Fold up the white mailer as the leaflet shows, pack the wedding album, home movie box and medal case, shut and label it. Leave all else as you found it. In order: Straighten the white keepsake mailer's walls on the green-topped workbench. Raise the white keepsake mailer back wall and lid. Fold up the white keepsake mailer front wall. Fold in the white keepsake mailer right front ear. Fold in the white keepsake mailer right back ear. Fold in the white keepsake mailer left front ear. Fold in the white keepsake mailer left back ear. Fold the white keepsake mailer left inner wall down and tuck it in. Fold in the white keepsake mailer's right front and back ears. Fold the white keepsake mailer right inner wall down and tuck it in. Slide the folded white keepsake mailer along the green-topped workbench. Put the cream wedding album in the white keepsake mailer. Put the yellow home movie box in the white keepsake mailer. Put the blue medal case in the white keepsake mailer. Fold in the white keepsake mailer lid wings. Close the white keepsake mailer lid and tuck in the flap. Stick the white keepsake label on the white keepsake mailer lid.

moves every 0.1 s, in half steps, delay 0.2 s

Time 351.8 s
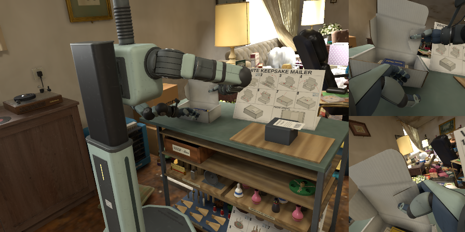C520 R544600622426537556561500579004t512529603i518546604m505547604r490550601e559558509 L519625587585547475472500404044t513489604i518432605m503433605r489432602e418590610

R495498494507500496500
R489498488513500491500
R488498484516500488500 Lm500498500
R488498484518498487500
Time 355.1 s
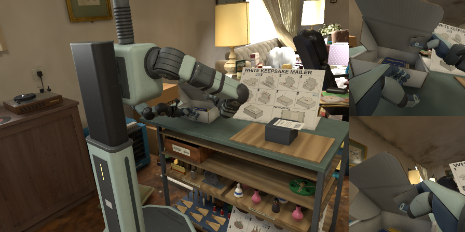C520 R537603610439530573550443565005t511528603i517545604m504547604r490550601e554573500 L519625587585547475472500404045t513489604i518432605m503432605r489432602e418590610

Rt501499500i501500499r500501500 Lm501491500
Rt501499500i501500499r500501500 Lm501493500
Rt501497500i500502499m500502499r500503500
Rt501494500i501509500m500507500r500506500
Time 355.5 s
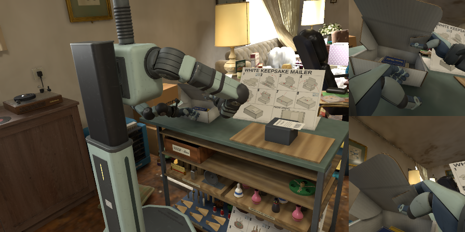C520 R537603611439530573550443565009t511526604i520547605m504550605r490552601e554573500 L519625587585547475472500404056t512495604i518426605m503426605r489426602e418590610

Rt502490500i499514500m500511500r500511500
Rt502491500i497513500m499511500r500508501 Lm500498500
R497498500t502493500i496510500m499508500r500504501
Ri497505500r499500500 Lm500500501
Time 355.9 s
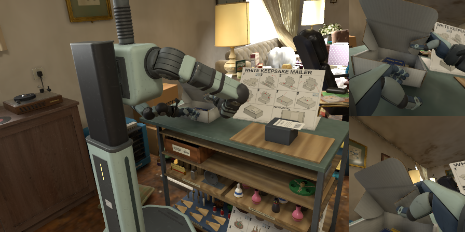C520 R536604610439530573550443566025t512519604i521556605m504557605r490559602e554573500 L519625587585547475472500404058t513495604i518426605m504423605r489426602e418590610

Rt500508500i499499500m500499500 Lm500501500
Rt501521496i500490499m500494499r500497499
Rt502532491i500483497m500490498r500496499 Lm500502500
Rt502531488i500480495m500489497r501494499 Lm500502500
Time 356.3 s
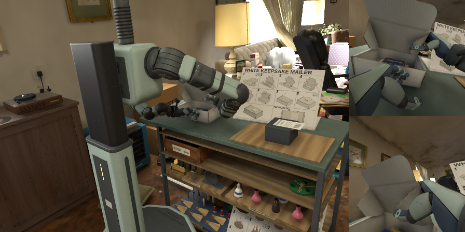C520 R536603610438530573550444566040t513513604i517566605m503565605r489563602e554573500 L519625587585547475472500404058t513495604i518426605m503423606r489426602e418590610

R499500499499500501500t501513496i500487497m500492498r500497500 Lm500502500
R501500499493500507500t499500501i500493499m500497500
R503500500484502512500t499495503i500496500m500498501 L493498501m500501500
R504502502480502513500t499493503i500499500m500500501 L462496518500504500500
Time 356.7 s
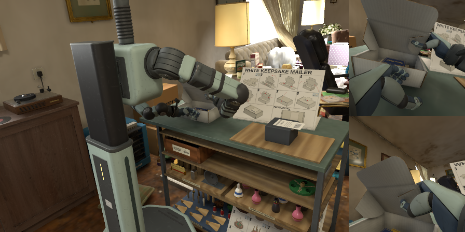C520 R536603611438530573550444566005t514537599i518555603m503556603r490558601e554573500 L519625587585547475472500404057t513495604i518426605m504425605r489426602e418590610

R503504503480502513500i500499500m500499500 L429490540500506500500
R501502504481500515500r500501500 L414484554500510500500
R503500503480500513500t500498501i500501501m500499500e507488496 L414478557500514500500e402426543
R503502503478502515500i500502501 L421470558500516500500
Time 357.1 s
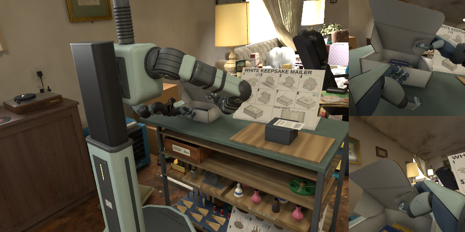C520 R537604611436533569556458571012t513530603i518553604m503556604r490559602e556569499 L511624591584547473470500405057t513495604i518426605m504426605r489426602e410585614

R504502502479502516500t500499501r500501500 L426464562499518499500
R504502502481502515500t500499500m500500501 L429462565500522500500
R504504502481502512500i500501500r500501500 L433460566501522501500
R503502500487500509500 L442450567503522503500
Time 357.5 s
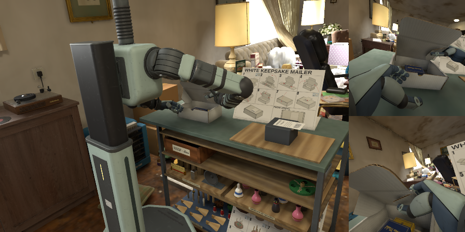C520 R538604612433536565560473576016t513527604i518555605m503556605r490561602e558566498 L496619602581547465461501408057t513495604i518426605m504426605r489426602e390567622

Ri500501500r499501500 L453440567507520505500
Rt501501500 L474430567514516506500
L494422562518514508500
L511414557524510511500
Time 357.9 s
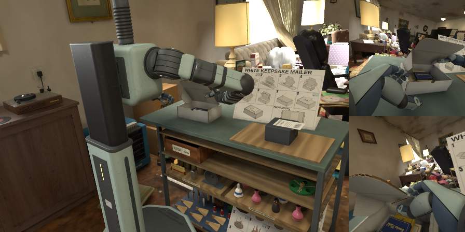C520 R538604612430537562562486578019t512524604i518556605m503557606r490563602e559563499 L481608618573550453445502417057t513495604i518426605m504426605r489426602e373548621

Rt500501500r500500501 L523412546525508513500
L539412522525506515500
L552416498525504518500
Rr500499500 L561424475523500520500e561478537
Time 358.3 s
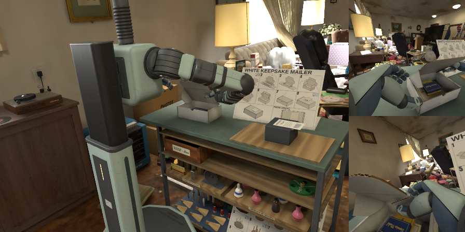C520 R538604612430537562562486578020t513524605i518556605m503557606r489564602e559563499 L482591631565562456438510422057t513495604i518426605m504426605r489426602e369540620

R499500499 L560436459517498519500e576478542
L538460468511498512500
L513486488
L500498497501500501500
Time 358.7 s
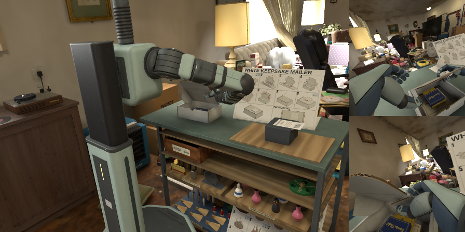C520 R538605612430537562562486578021t513523605i518556605m504557606r490565603e559563499 L494575627556576467436514425057t513495604i518426605m504426605r489426602e381536626

hold
hold
hold
hold
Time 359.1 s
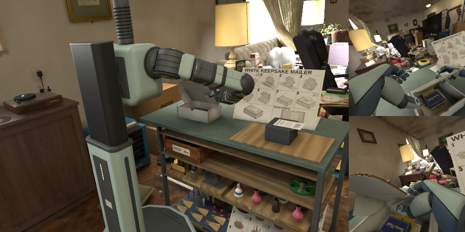C520 R539605612431537562562486578021t512523605i518556605m504558606r490565603e559563499 L496573626554578469436514425057t513495604i518426605m504426605r489426602e384534628

L535496485508502506500
L573494474518504514500
R500500497500500500500 L594494469522504518500
L592496468522504518500
R500500497 L587500465519504515500
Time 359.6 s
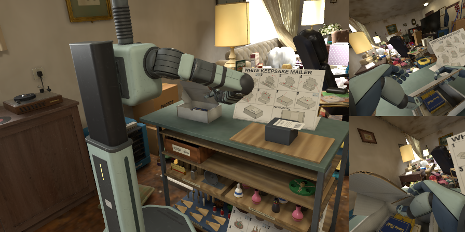C520 R538604612431537562562486578021t512523605i518556605m503558606r490564603e559563499 L501573624551581471435515426057t513495604i518426605m504426605r489426602e395532631

L583506463518502514500e628480489
L574522460512502511500
L562536458508502506500
L525540462
